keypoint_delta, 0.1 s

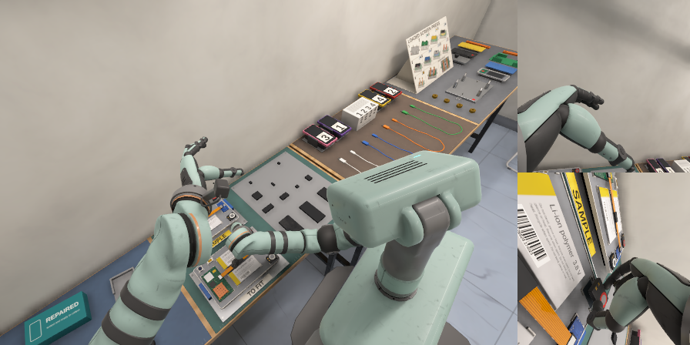R -107 906 545, 40 85 35, -66 0 76, 13, tips 14 21 91, 14 55 92, 6 38 52. L -102 379 398, 54 37 75, 73 24 -64, 81, tips 13 10 103, 18 -89 104, 3 -89 105. Base. Camera 942, -5 73 68, 100 7 0

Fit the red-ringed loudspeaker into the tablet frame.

R501502501491500508507500489t499506498i501493497m500500500 L500500500501500500501500500 B500500500
